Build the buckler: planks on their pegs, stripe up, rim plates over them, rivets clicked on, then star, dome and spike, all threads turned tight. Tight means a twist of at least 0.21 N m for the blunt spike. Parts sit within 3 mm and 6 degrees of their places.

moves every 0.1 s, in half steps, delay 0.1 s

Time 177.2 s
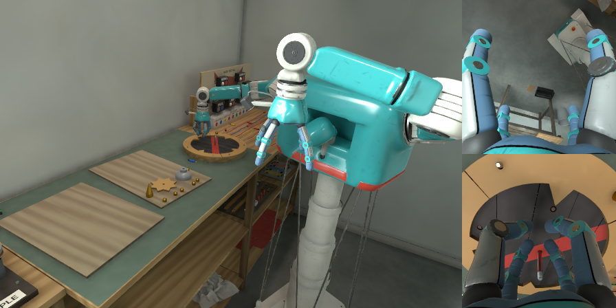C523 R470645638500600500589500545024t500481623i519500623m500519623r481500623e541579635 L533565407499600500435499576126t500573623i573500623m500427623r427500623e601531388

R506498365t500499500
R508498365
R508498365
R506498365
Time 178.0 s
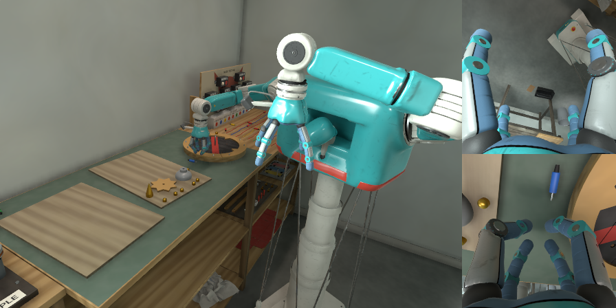C523 R473645579500600500589500546026t500480623i519500623m500519623r480500623e527584630 L533565407499600500435499576126t500573623i573500623m500427623r427500623e601531388

R507496369e422540439
R505498377
R505496391
R504498413
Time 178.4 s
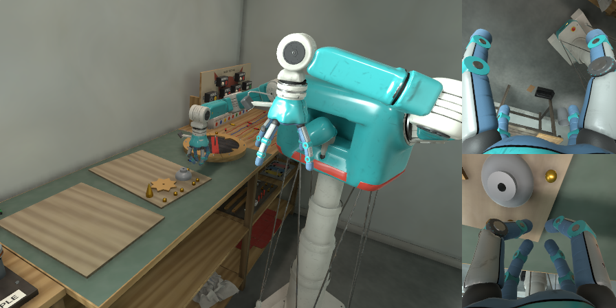C523 R474645551500600500589500546026t500480623i519500623m500519623r480500623e511592617 L533565407499600500435499576126t500573623i573500623m500427623r427500623e601531388

R503506446
R502512474
R503508492
R502502498
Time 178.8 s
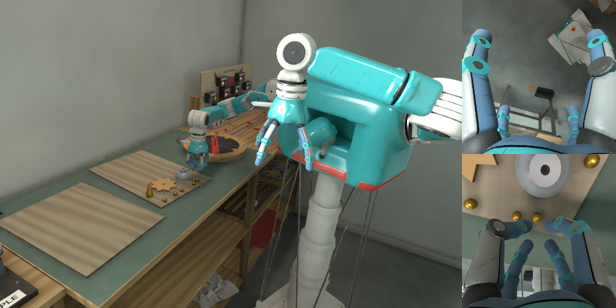C523 R475646541500600500589500546026t500480623i519500623m500519623r480500623e504598607 L533565407499600500435499576126t500573623i573500623m500427623r427500623e601531388

hold
hold
hold
R502512500
R502526500
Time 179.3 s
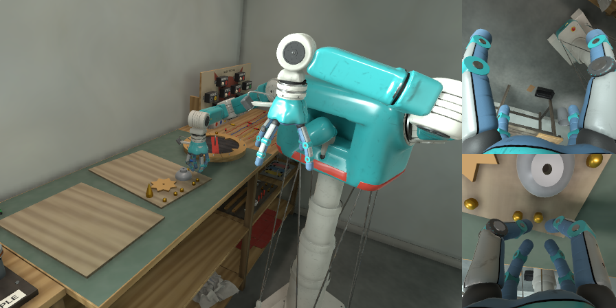C523 R474647540500600500589500546026t500480623i519500623m500519623r480500623e504598607 L533565407499600500435499576126t500573623i573500623m500427623r427500623e601531388

R502540500
R502546500
R502542500
R500530500
